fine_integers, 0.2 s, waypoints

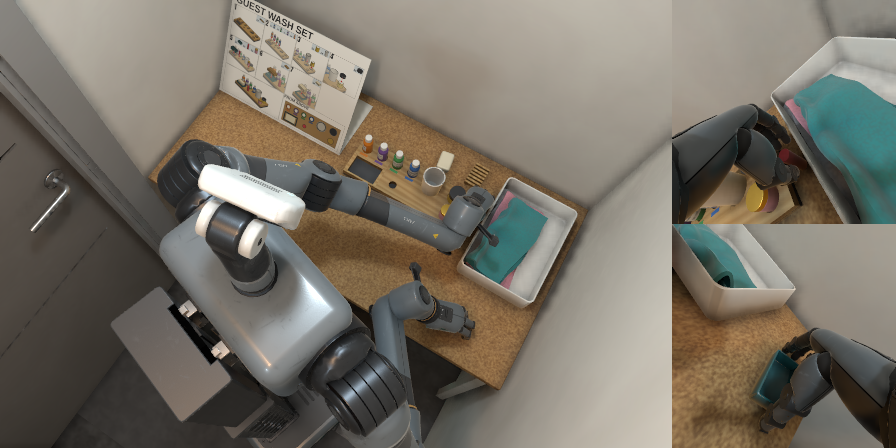R 379 -211 29, -1 0 -100, 63 -78 0, 96, tips 16 -10 123, 29 103 124, 6 104 125, -18 103 121. L 623 -72 61, 0 0 -100, -97 -22 0, 34, tips 17 -21 124, 26 -72 124, 6 -72 125, -15 -73 121. Base. Camera -6 -244 1408, 24 27 -93, 76 -66 0
37911,-21072,2870,-29591,-10501,111,9600,1626,-974,12277,2875,10297,12443,560,10378,12469,-1766,10338,12095,62323,-7216,6139,-24570,19566,34,3442,1706,-2106,12383,2578,-7159,12433,560,-7236,12496,-1487,-7258,12106,0,0,0

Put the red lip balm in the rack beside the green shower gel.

37908,-21067,2880,-29593,-10501,112,9600,1638,-970,12279,2822,10266,12516,560,10397,12467,-1758,10345,12095,62334,-7225,5823,-24561,19580,25,3435,1720,-2113,12394,2570,-7181,12436,560,-7245,12492,-1514,-7249,12110,3,1,1
